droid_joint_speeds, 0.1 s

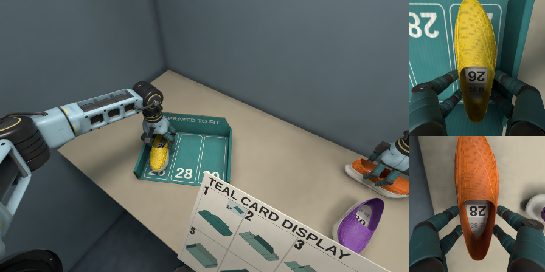R joints 85 54 -119 53 -71 62 20, 519 -500 53, 0 0 -100, -90 43 0, 57, tips 19 -35 131, 19 38 131, -19 32 131, -19 -29 131. L joints 65 40 -82 77 -107 77 129, 532 235 51, 0 0 -100, -3 100 0, 51, tips 19 33 130, 19 -35 131, -19 -29 131, -19 27 131. Torso joints 811. Base. Head 9 52. Camera 129 11 644, 61 9 -79, 15 -99 0

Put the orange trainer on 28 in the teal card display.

[0.13, 0.08, -0.01, 0.13, -0.06, 0.07, 0.06, 0.64, 0.000, 0.030, -0.015, 0.000, -0.040, -0.020, 0.000, -0.043, -0.025, 0.000, 0.044, -0.025, 0.02, 0.03, 0.01, 0.05, 0.01, 0.04, 0.01, 0.66, 0.000, 0.085, 0.015, 0.000, -0.140, 0.035, 0.000, -0.130, 0.035, 0.000, 0.125, 0.040, 0.000, 0.000, 0.000, 0.00, 0.00, 0.00]
